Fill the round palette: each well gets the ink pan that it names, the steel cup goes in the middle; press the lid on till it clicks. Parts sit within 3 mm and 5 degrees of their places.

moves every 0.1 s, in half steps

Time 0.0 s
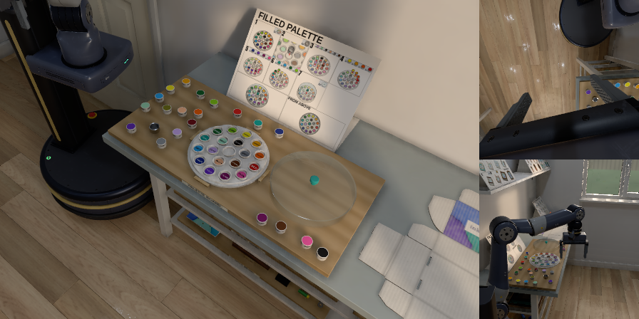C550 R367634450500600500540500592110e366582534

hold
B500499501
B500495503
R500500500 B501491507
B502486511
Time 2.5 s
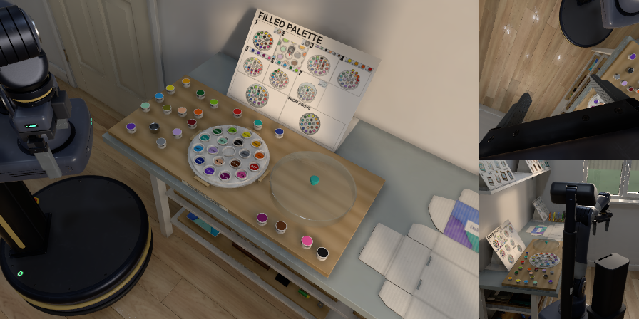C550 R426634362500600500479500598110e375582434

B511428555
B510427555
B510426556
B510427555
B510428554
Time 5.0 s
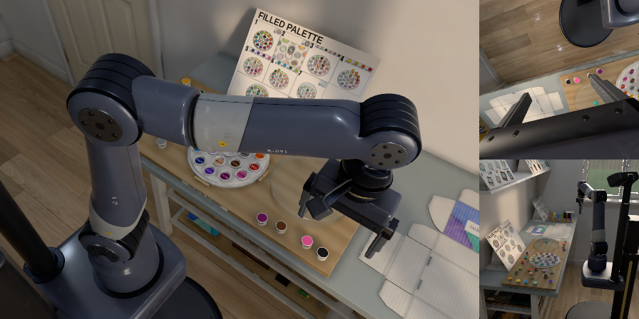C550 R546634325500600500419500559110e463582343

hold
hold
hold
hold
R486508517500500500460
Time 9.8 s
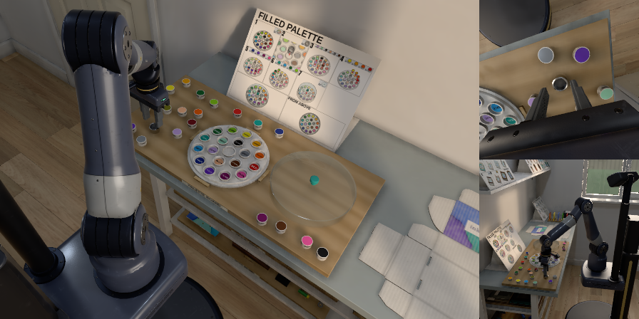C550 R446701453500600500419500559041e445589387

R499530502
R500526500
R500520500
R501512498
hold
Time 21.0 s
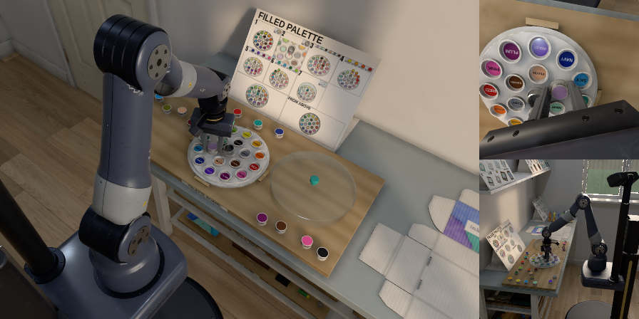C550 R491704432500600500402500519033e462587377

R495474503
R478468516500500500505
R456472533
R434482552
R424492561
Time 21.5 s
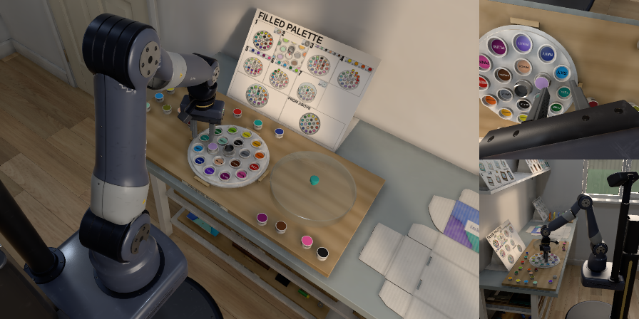C550 R484698437500600500402500519038e457586377

R415498564
R415500564
R416500567
R417500566
R415498564
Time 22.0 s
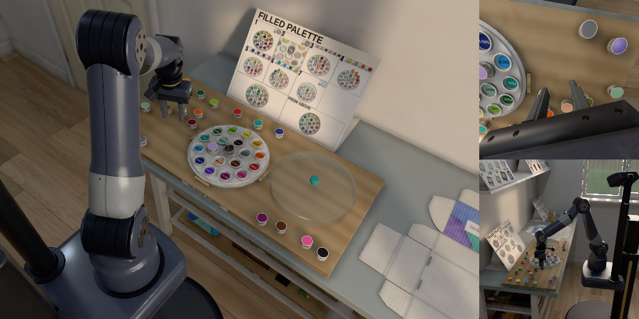C550 R461698456500600499402501519038e450590388

R414498566
R420500563
R425502557
R440510546
R462520528
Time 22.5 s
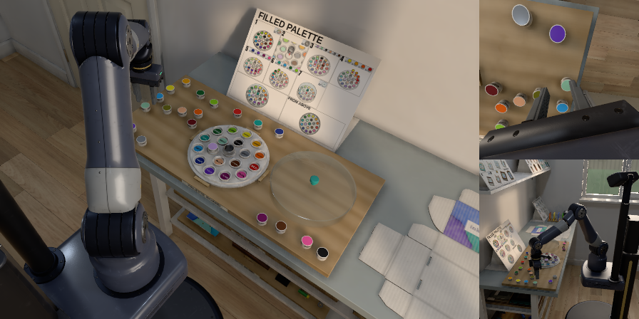C550 R439698473500600499402500519038e442598401

R483520514
hold
hold
hold
R501500498
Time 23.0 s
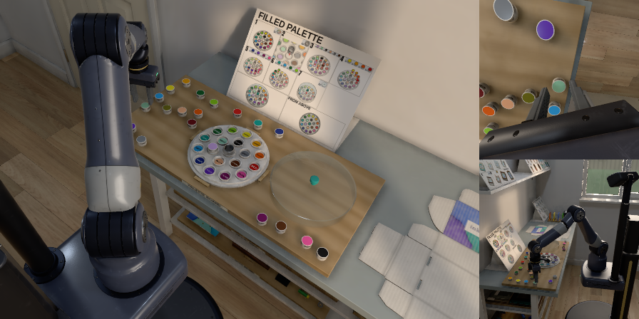C550 R435702476500600500402500519038e441600403

R501502498
R501516498
R503530500
R503528500
R501518498
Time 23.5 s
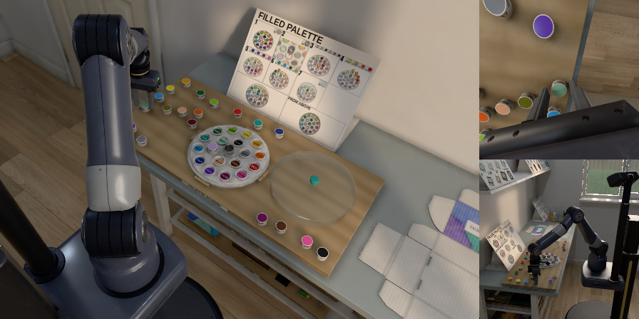C550 R435707477500600500402500519038e441602405

R501508498
hold
R501498498
R500496497501500498462
R500498497
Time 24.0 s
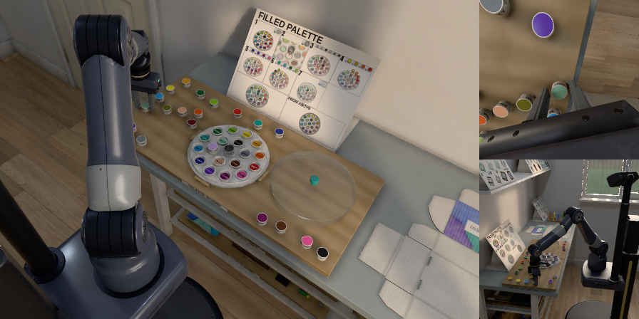C550 R435708477500600500402500519033e441602406

hold
hold
hold
hold
R501482498500500503500
R503462497
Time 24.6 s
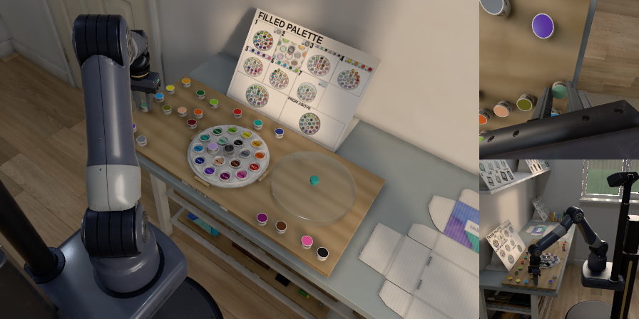C550 R435707477500600500402500519026e441601405

R513440490
R530434481
R558454466
R583482453
R595496447
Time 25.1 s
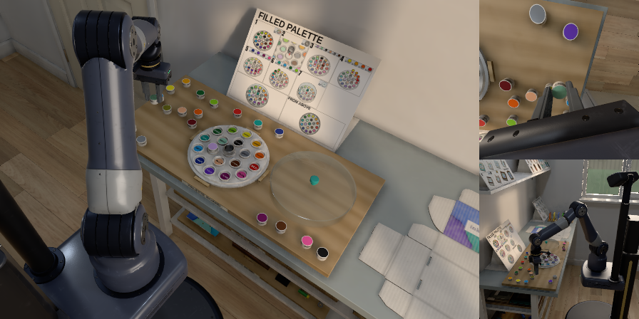C550 R447695470499600500402499519026e446594395

R597498446
R597500446
R596500443
R595500445
R597498446
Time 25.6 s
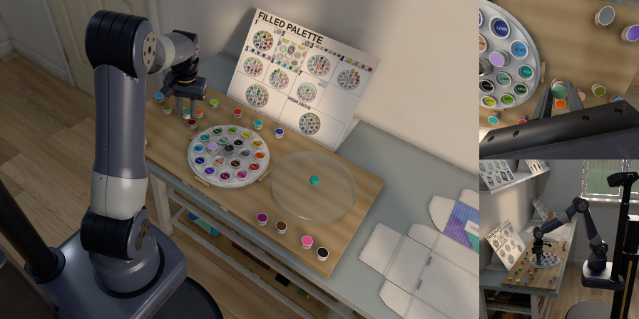C550 R473695455499600500402499519026e456590386

R597500446
R594502446
R578514456
R561528466
R535532480
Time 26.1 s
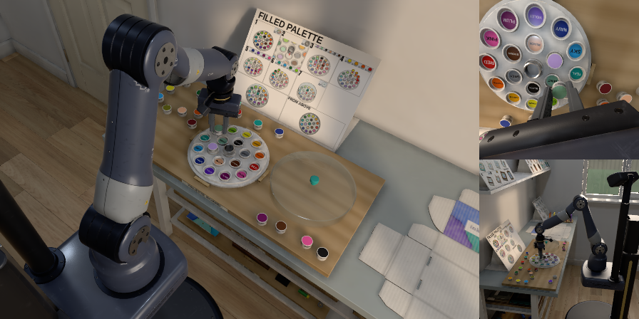C550 R496698443499600500402499519026e464589382

R515528492
R503518497
hold
hold
R500498500500498500500
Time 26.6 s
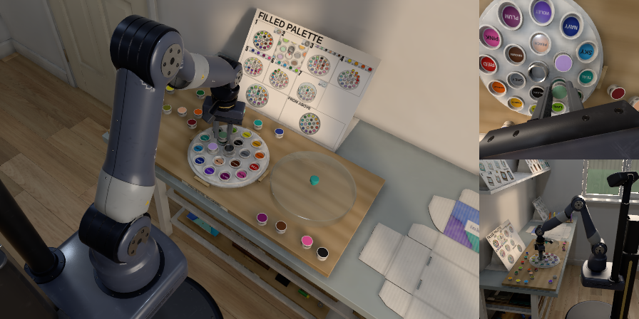C550 R498702442499600500402499519026e466590384

hold
hold
R498500496
R500502494
R500508494
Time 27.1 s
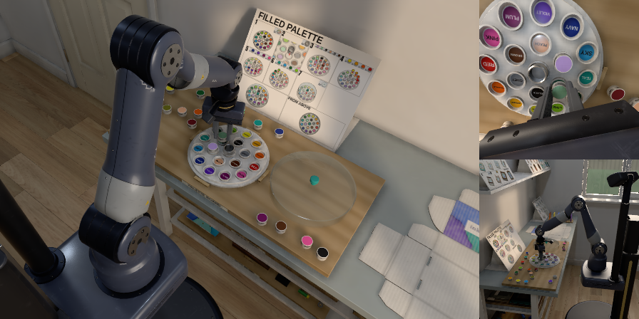C550 R498702441499600500402499518026e466590384

R500512497
hold
hold
R500500497
hold
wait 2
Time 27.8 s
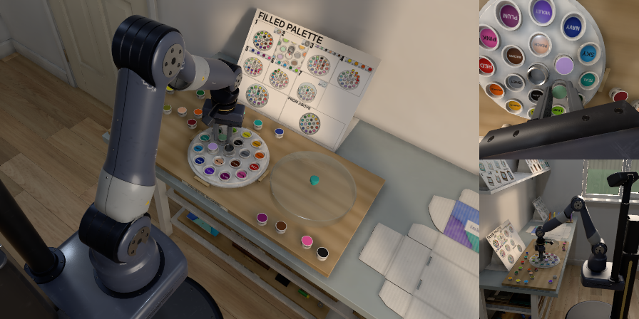C550 R498704441499600500402499518026e466591384

R500500500500500500510
R500500500500500500507
hold
R500498497
R501490496
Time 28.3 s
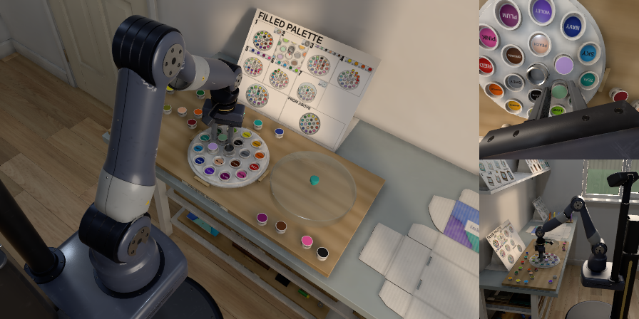C550 R498704441499600500402499518033e466591384

R504474493
R515466476500500500505
R533472452
R549482431500498500500
R558492418
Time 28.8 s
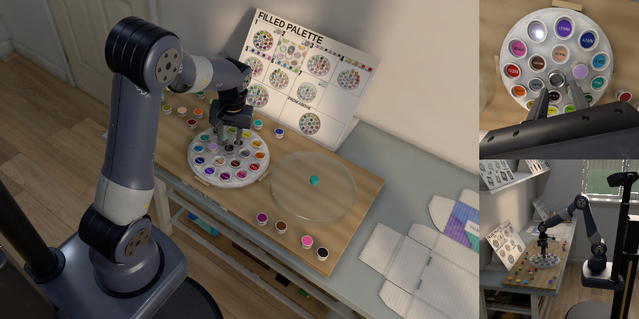C550 R505698432499600500402499518038e466588376

R563498409500498500500
R563500409
R564500407498498499500
R563500409498496499500
R563500409
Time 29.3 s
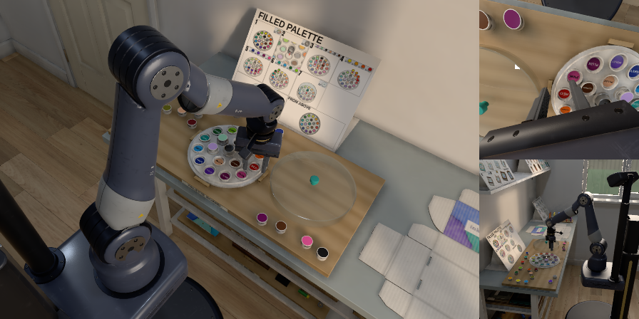C550 R520698409499600500401499516038e470586366

R563500412498498499500
R564500410498498499500
R564500410
R563500409498498499500
R563500409498496499500
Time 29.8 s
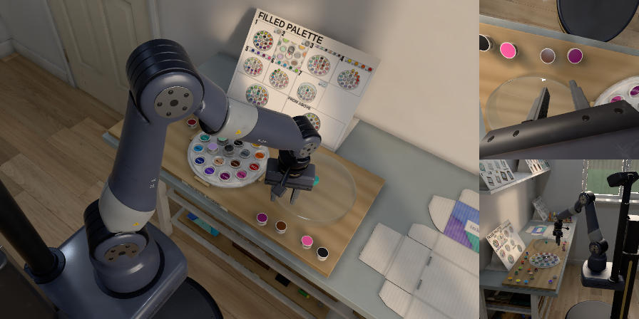C550 R539698382499600500401499514038e477587359

R564500410
R564500410498498499500
R562500413
R558502418500498500500
R546510434
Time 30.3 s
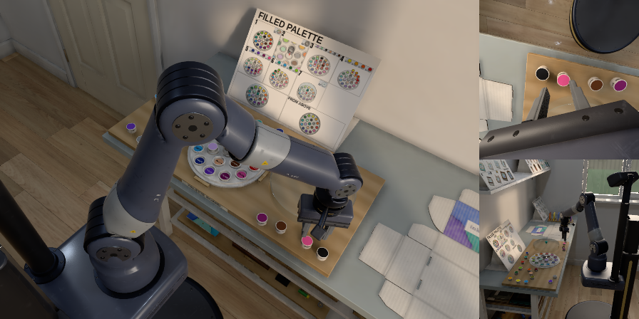C550 R554698360499600500401499512038e487590351

R530522459498498499500
R514522481
R504510493
hold
hold
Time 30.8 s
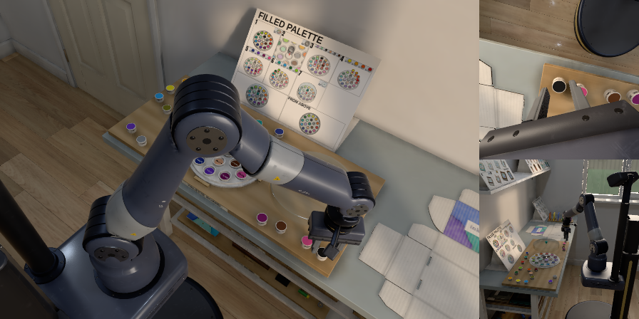C550 R560702352500600500401500510038e492593349

hold
hold
R500516503
R500532503
R500530503
R500518500
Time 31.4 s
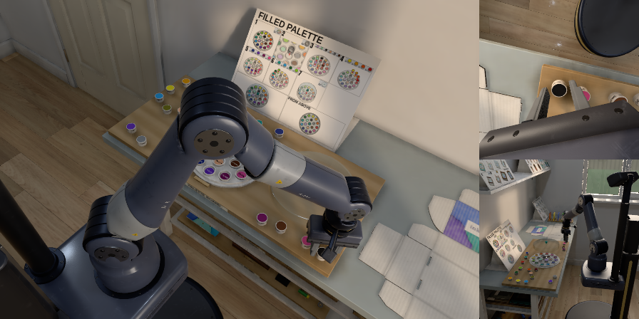C550 R560707352499600500401499511038e495595349

hold
hold
R499498502500500500462
hold
hold
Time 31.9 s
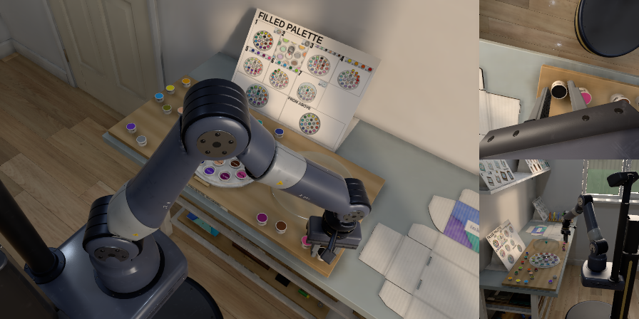C550 R560708353499600500401499511029e495595350

hold
hold
hold
R498484499
R497464500
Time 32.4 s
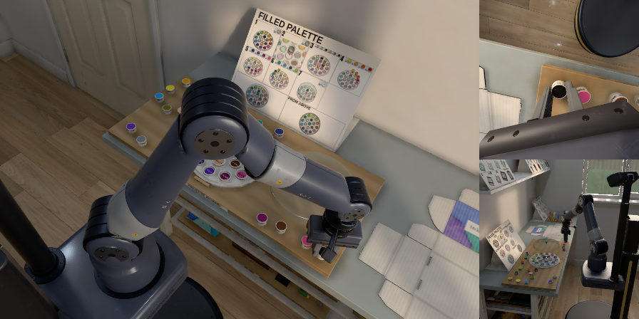C550 R560705352500600500401500510026e494594349

R492444509501504498500
R485436524500506500500
R470454550500506500500
R456480576500506500500
R448494588500508500500
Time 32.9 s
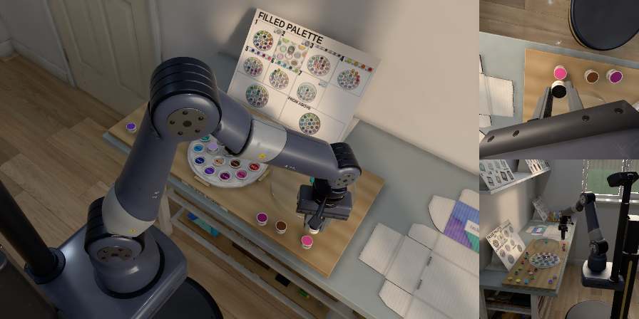C550 R553694366500600499401501516026e484589353

R448498588502508501500
R447498589502506501500
R447498589502506501500
R447500589502506501500
R447500589502506501500
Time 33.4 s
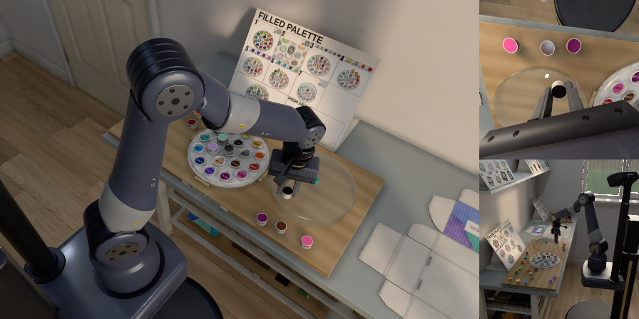C550 R538694390500600500403500522026e476587360

R447500589500508500500
R448500588501508498500
R448500588503506500500
R447500589502506501500
R449500590502506501500
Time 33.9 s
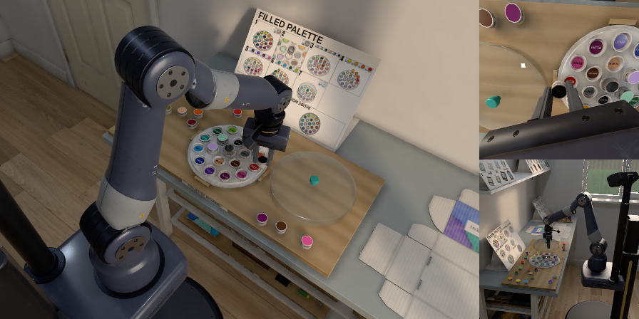C550 R525694413501600500404501528026e471587369

R450498589502506501500
R448498588502508501500
R450502586502508501500
R457516574502506501500
R467528556500506500500
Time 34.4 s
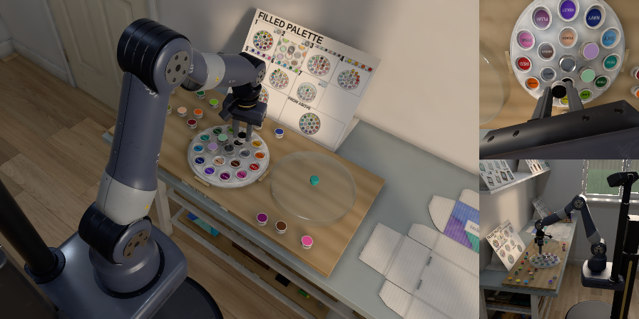C550 R512696436500600500406500534026e470590380

R482530530
R494528510
R500516500
R500504497
hold
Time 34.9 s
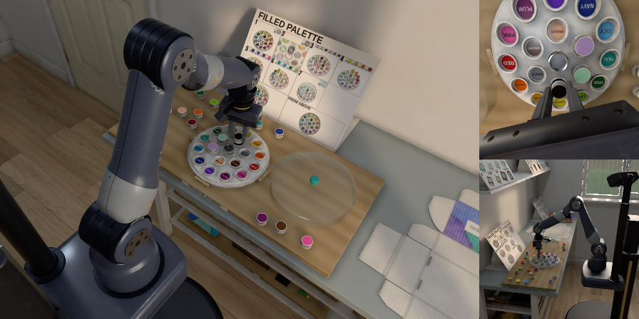C550 R509702440500600500407500536026e471592384

hold
R501502498
R501506498
R500512500
R498514499
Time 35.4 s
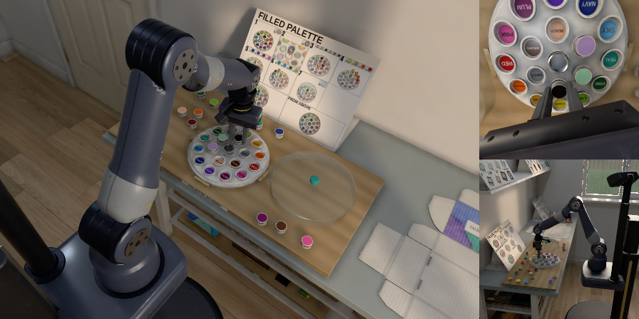C550 R510704441500600500407500536026e471593385

hold
hold
R501500498
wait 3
R498500499500500500510
R498500499500500500507
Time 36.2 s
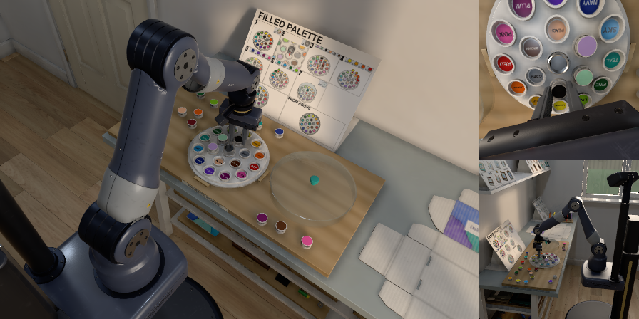C550 R510704440500600500407500536028e472593385

hold
R501498498
R500490500
R496476502
R480468511502502501505
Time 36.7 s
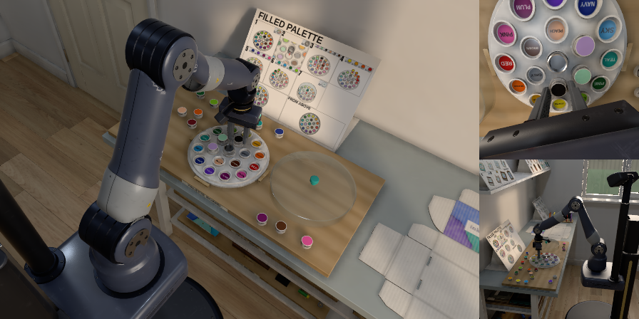C550 R509703441500600500407500536033e471592385

R458470527502508501500
R437478543500512500500
R425490554500514500500
R420498556500514500500
R418498556500514500500
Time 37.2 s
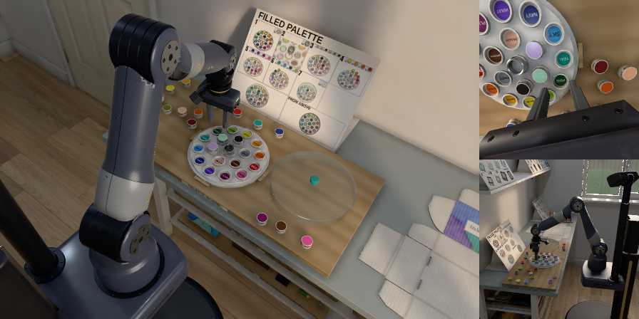C550 R492698453500600500411500546038e463592388

R416498557502514501500
R416498557502514501500
R422500554502512501500
R426502552502512501500
R442510540502510501500
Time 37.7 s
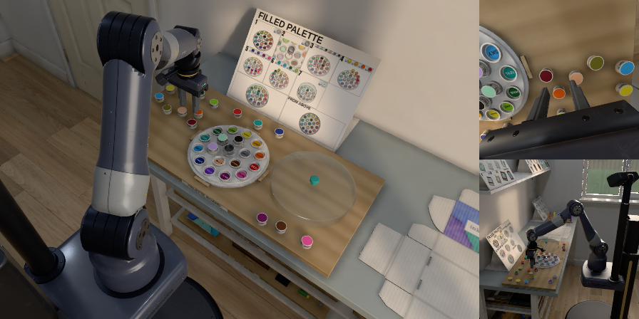C550 R470698469500600500418500557038e455596397

R462520526
R482520511
R495510503
R498500499500500500500
hold
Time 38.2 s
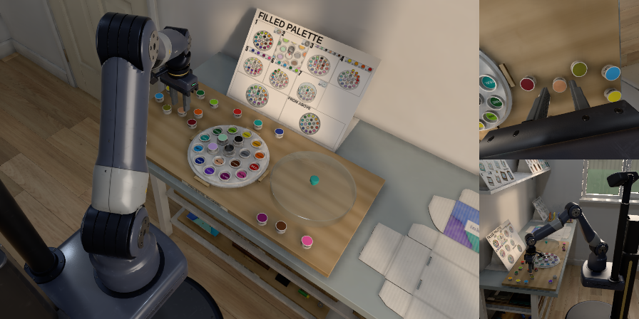C550 R464702473500600500419500559038e453598401

R501498498
R501508498
R500524500
R500530500
R500524500
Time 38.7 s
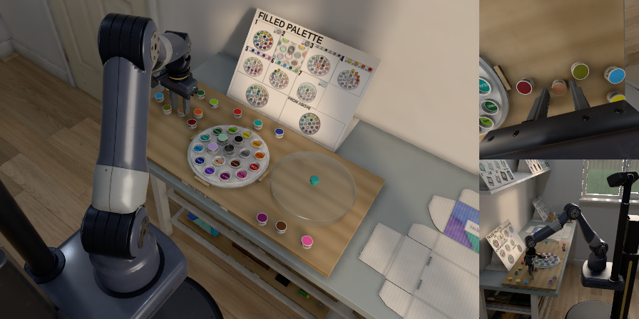C550 R464706473500600500419500559038e454600403

R501512498
hold
hold
R500498497500500500462
hold
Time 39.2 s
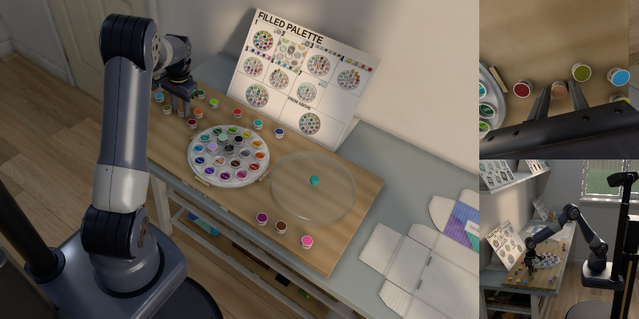C550 R464708473500600500419500559032e454600404

hold
R501498498
hold
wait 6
R501480496
R502460494
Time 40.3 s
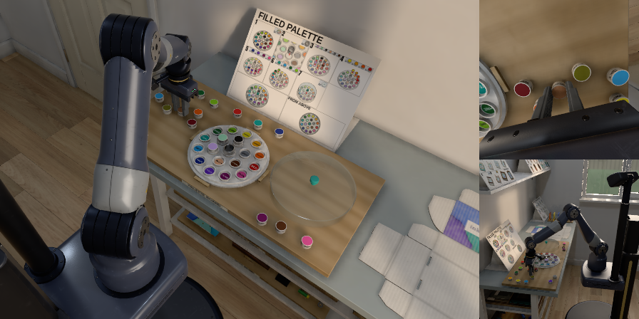C550 R464707473500600500419500559026e454600403

R509442484502500501500
R517436467
R535454441
R550482417
R558496405
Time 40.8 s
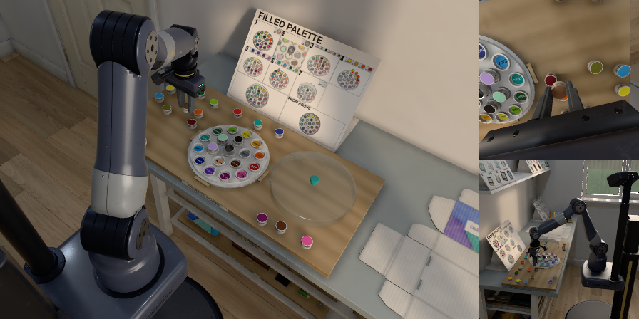C550 R470695463500600501419499559026e455591389

R557498404
R557500404
R558500405
R558500405
R555502408
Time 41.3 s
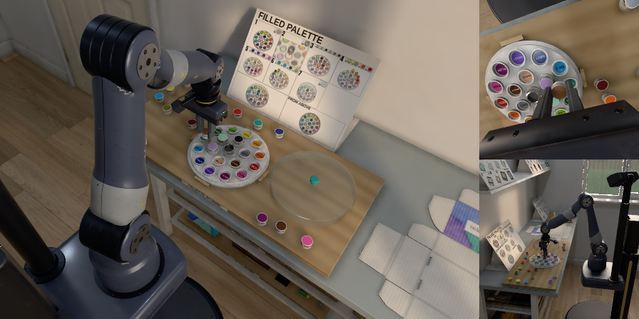C550 R488694434499600501419499559026e458585373

R547514421
R537528439
R522532466
R509530487
R501518496
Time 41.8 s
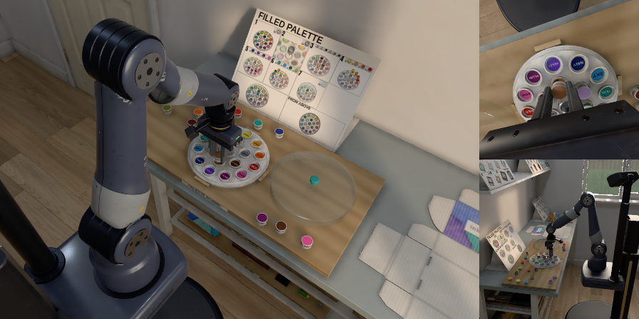C550 R496701421499600501419499559026e461584369

hold
R500498500
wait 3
R500500500
hold
R500500500
hold
hold
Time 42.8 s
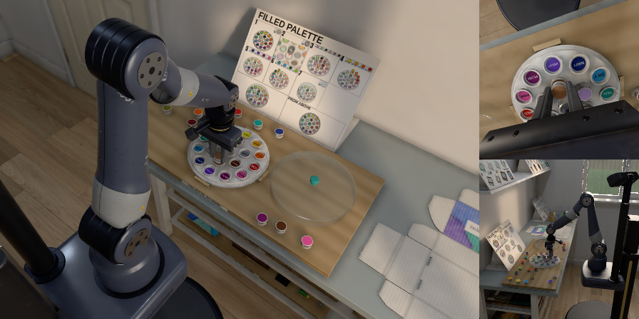C550 R496702421500600501419499559026e461585370

R500502500
R498504499
R498508499
R500512500
R500508500
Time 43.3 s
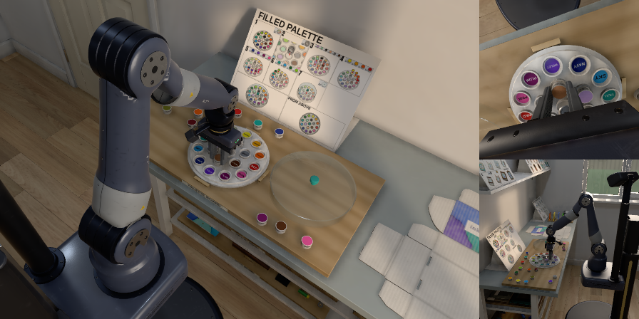C550 R495704421500600500419499559026e462585371

hold
hold
R500500497500500500510
R500500497500500500507
R500500500
R500500500
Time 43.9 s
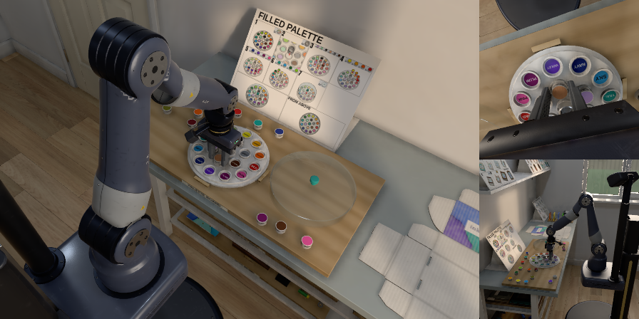C550 R495704421500600500419499559033e462585371

R497490500
R494474500
R475468508500500500505
R444472516
R419482523
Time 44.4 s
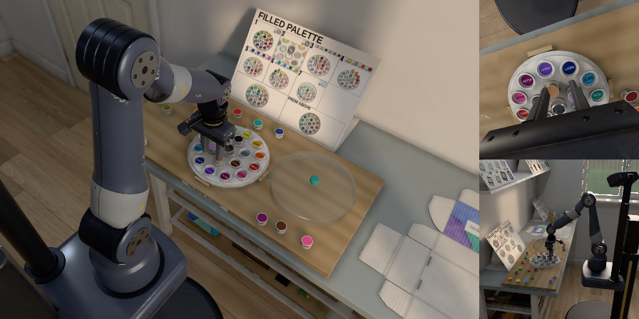C550 R489699423500600500419500559038e457583368

R403492530
R396498532
R393500532
R397500530
R396500532499502502500
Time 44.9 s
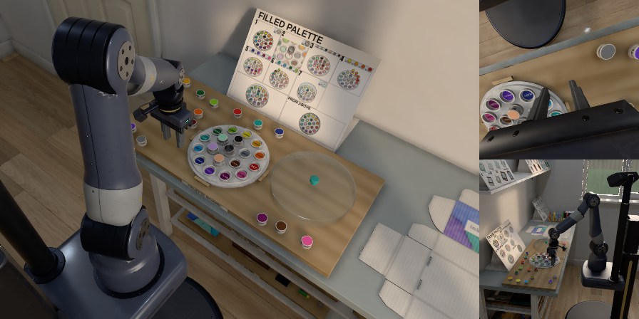C550 R461697432501600500419500559038e449583369

R399502532
R404504531
R425510523
R453520515
R477522509
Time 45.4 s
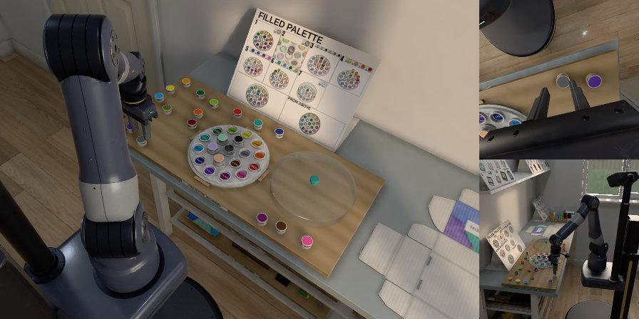C550 R440699439501600499419501559038e443585376

R490512502
hold
hold
hold
hold
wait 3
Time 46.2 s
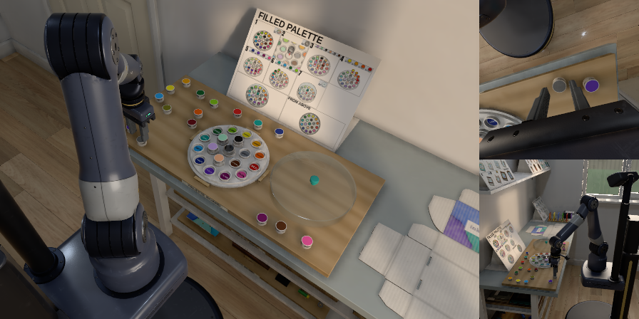C550 R438702440500600500419500559038e443585377

R503516500
R503532500
R503530500
R501516498
R501506498
